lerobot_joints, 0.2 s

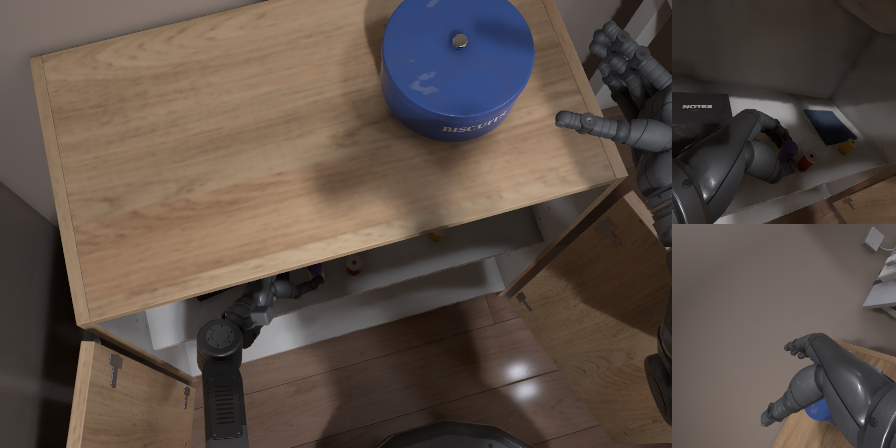R joints 35 12 -5 138 8 -69 110, 532 -171 634, 71 69 14, 70 -70 -10, 96, tips 15 -12 123, 21 106 124, 4 106 125, -13 107 122, -28 104 102. L joints 29 18 -22 51 104 -38 -29, 551 129 80, 0 -84 -55, -100 0 0, 23, tips 16 -27 125, 24 -65 125, 6 -65 126, -10 -43 56, -22 -42 51. Torso joints 185. Camera 252 171 1306, 28 -8 -96, -27 -96 0
{"right_j1.pos": 34.9, "right_j2.pos": 12.4, "right_j3.pos": -4.7, "right_j4.pos": 138.0, "right_j5.pos": 8.1, "right_j6.pos": -68.8, "right_j7.pos": 110.3, "right_grip.pos": 100, "right_thumb_x.pos": 14.9, "right_thumb_y.pos": -12.0, "right_thumb_z.pos": 123.1, "right_index_x.pos": 21.1, "right_index_y.pos": 105.6, "right_index_z.pos": 124.2, "right_middle_x.pos": 3.9, "right_middle_y.pos": 106.3, "right_middle_z.pos": 125.3, "right_ring_x.pos": -12.6, "right_ring_y.pos": 106.7, "right_ring_z.pos": 121.6, "right_little_x.pos": -28.1, "right_little_y.pos": 104.4, "right_little_z.pos": 102.2, "left_j1.pos": 28.6, "left_j2.pos": 17.9, "left_j3.pos": -22.2, "left_j4.pos": 50.9, "left_j5.pos": 104.0, "left_j6.pos": -38.3, "left_j7.pos": -29.0, "left_grip.pos": 24, "left_thumb_x.pos": 15.6, "left_thumb_y.pos": -27.3, "left_thumb_z.pos": 124.7, "left_index_x.pos": 23.8, "left_index_y.pos": -64.5, "left_index_z.pos": 125.5, "left_middle_x.pos": 6.4, "left_middle_y.pos": -65.3, "left_middle_z.pos": 125.7, "left_ring_x.pos": -10.1, "left_ring_y.pos": -43.1, "left_ring_z.pos": 55.8, "left_little_x.pos": -21.8, "left_little_y.pos": -41.6, "left_little_z.pos": 51.2, "t1.pos": 184.7}

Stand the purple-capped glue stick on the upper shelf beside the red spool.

{"right_j1.pos": 34.9, "right_j2.pos": 12.4, "right_j3.pos": -4.7, "right_j4.pos": 138.0, "right_j5.pos": 8.1, "right_j6.pos": -68.8, "right_j7.pos": 110.3, "right_grip.pos": 100, "right_thumb_x.pos": 14.9, "right_thumb_y.pos": -12.0, "right_thumb_z.pos": 123.1, "right_index_x.pos": 21.1, "right_index_y.pos": 105.6, "right_index_z.pos": 124.3, "right_middle_x.pos": 3.9, "right_middle_y.pos": 106.3, "right_middle_z.pos": 125.3, "right_ring_x.pos": -12.6, "right_ring_y.pos": 106.7, "right_ring_z.pos": 121.6, "right_little_x.pos": -28.1, "right_little_y.pos": 104.4, "right_little_z.pos": 102.2, "left_j1.pos": 28.6, "left_j2.pos": 17.9, "left_j3.pos": -22.2, "left_j4.pos": 50.9, "left_j5.pos": 104.0, "left_j6.pos": -38.3, "left_j7.pos": -29.0, "left_grip.pos": 29, "left_thumb_x.pos": 15.6, "left_thumb_y.pos": -24.3, "left_thumb_z.pos": 124.8, "left_index_x.pos": 23.8, "left_index_y.pos": -67.5, "left_index_z.pos": 125.5, "left_middle_x.pos": 6.4, "left_middle_y.pos": -68.3, "left_middle_z.pos": 125.7, "left_ring_x.pos": -10.2, "left_ring_y.pos": -43.4, "left_ring_z.pos": 55.5, "left_little_x.pos": -21.1, "left_little_y.pos": -40.8, "left_little_z.pos": 52.1, "t1.pos": 184.7}
